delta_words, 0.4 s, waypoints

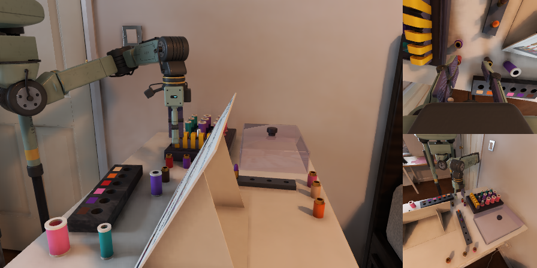R -77 256 864, 0 100 0, 4 0 -100, 51. Base. Camera 377, 0 28 96, 100 1 0

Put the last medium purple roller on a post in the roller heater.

R left 42 down 30 near 144 cw 10 B500500500
